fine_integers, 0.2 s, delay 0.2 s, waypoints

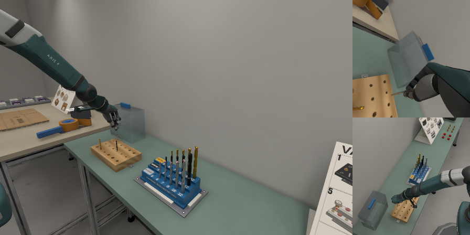R 596 -7 131, 15 -23 -96, 96 29 8, 0, tips 15 39 125, 16 54 126, 7 44 67. Base. Camera 15 -613 460, 85 40 -33, 43 -90 2
59593,-704,13069,17315,23015,-1403,0,1485,3905,12494,1610,5435,12637,674,4377,6721,0,0,0

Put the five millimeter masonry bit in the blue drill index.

56078,-8970,15152,19192,21627,-1757,0,1581,4689,12254,1725,4699,12376,671,4376,6783,114,2,-1
